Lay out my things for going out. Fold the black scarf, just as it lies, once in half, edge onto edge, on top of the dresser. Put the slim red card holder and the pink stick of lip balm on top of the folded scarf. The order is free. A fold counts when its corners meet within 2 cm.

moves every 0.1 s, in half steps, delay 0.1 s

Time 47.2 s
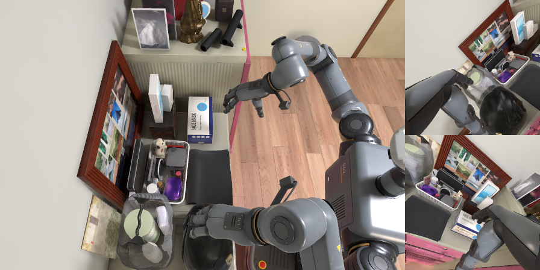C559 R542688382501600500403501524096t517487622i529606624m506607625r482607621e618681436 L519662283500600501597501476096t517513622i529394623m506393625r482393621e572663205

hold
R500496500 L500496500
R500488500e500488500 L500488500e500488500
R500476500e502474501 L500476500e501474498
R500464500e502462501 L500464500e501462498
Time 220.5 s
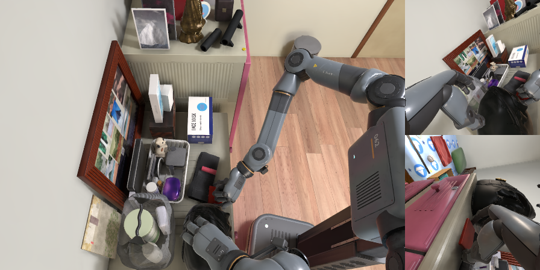C559 R520740327430571508480491402038t516510624i527584625m506544566r487541558e593673420 L511677279493598521577519439062t517492624i527414625m506413625r484414621e592654188

hold
R502486501m500501498r500501499
R502472501e490468506
R497462501501500498500e486456506
R491460504500502496500
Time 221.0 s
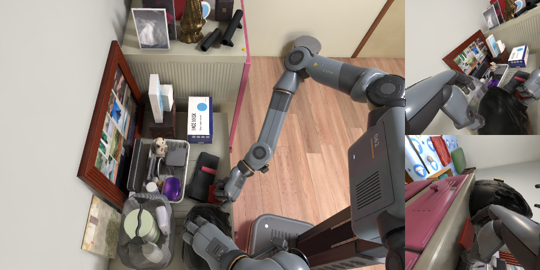C559 R520736327430571508480492402038t516510624i527584625m506545564r486542557e592667421 L511677279493598521577519439062t517492624i527414625m506413625r484414621e592655188

R470472509498508487500
R449488518496514482500
R439496520495516479500
R442498519495514479500
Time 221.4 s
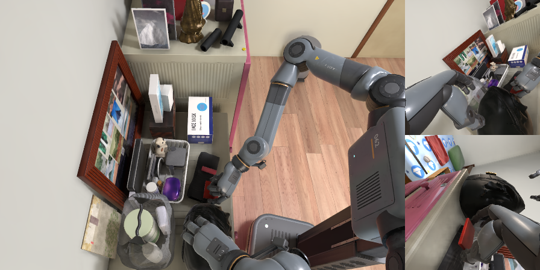C559 R514731329436576511474492404038t516510624i527584625m506545564r486542556e588661419 L511677279492598521577519439062t517492624i527414625m506413625r484414621e592655188

R456504515498510483500
R472508510498508490500
R491508504
hold
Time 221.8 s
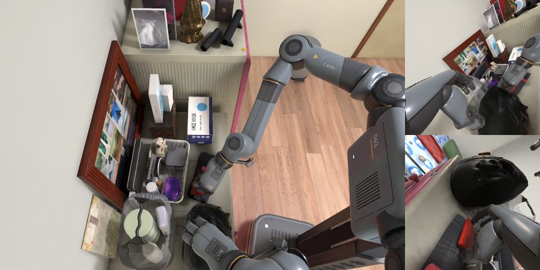C559 R504733332447584514465494407038t516510624i527584625m506545564r486542556e582655415 L511677279493598521577519439062t517492624i527414625m506413625r484414621e592655188

hold
hold
R497506501
R496512500
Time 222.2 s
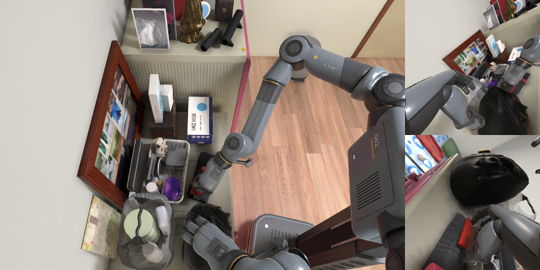C559 R504733333447584514464493407038t516510624i527584625m506545564r486542556e582655415 L511677279493598521577519439062t517492624i527414625m506413625r484414621e592655188

R496514500
R495514502
R496514503
R496512503500502500500
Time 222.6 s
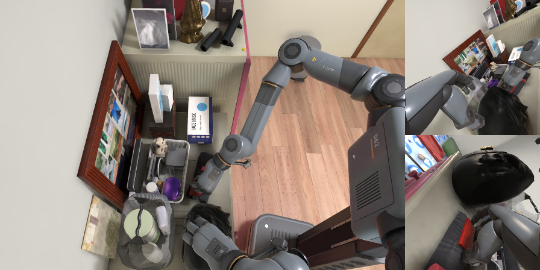C559 R503736333447584514465493407038t516510624i527584625m506545564r486542556e582658414 L511677279493598521577519439062t517492624i527414625m506413625r484414621e592655188

hold
R499506502t502516498i499484498
Rt501510500i499489500m500499502r500500502
Rt501499500i500500501m500500506r500498506
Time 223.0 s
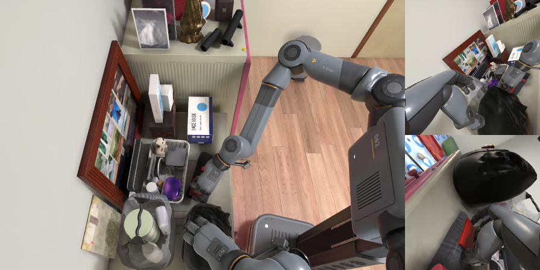C559 R503737333447584514464493407038t515510624i527584625m506545564r486542557e582659414 L511677279492598521577519439062t517492624i527414625m506413625r484414621e592655188

Rt502492500i501507500m500499510r500499507
Rt502491500i501508500m500500509
Rt501491500i501509499r500499505
Rt501493499i501507499m500500502
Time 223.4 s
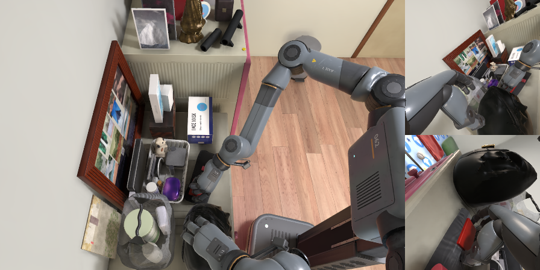C559 R503737333447584514464493407047t516503624i527589625m506544574r487541564e582659414 L511677279493598521577519439062t517492624i527414625m506413625r484414621e592655188

hold
Rt501496500i500503500r500500501
hold
R500502500t501499500
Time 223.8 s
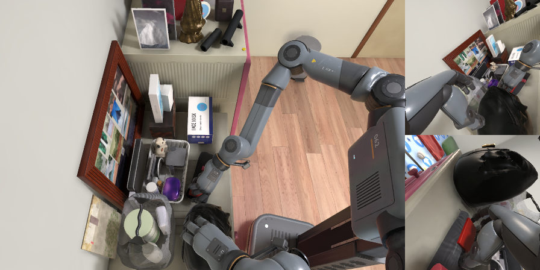C559 R503737333447584514464493407055t516498623i528594625m506544575r487540567e582659414 L511677279493598521577519439062t517492624i527414625m506413625r484414621e592655188

Rt501501500i500499500
Rt501509501i500491501m500500498r500500499
Rt501515501i499485501m500500497r500500497
Rt501518501i499483500m500500497
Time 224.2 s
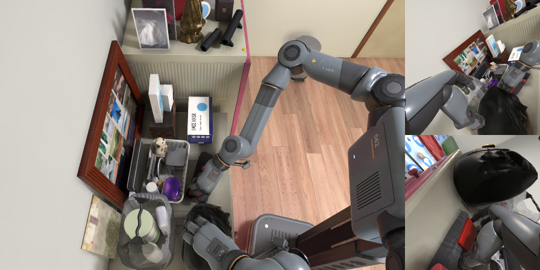C559 R503737333447584515464493407050t517501624i528590625m506544574r487540566e582659414 L511677279493598521577519439062t517492624i527414625m506413625r484414621e592655188

R500500500t500511500i499489500m500500497r500500497
R500498500t501505499i500495499m500500497r500500497
R499496502t501497499i500502499m500500497r500500497
R501494503t501498500i500501500r500501498
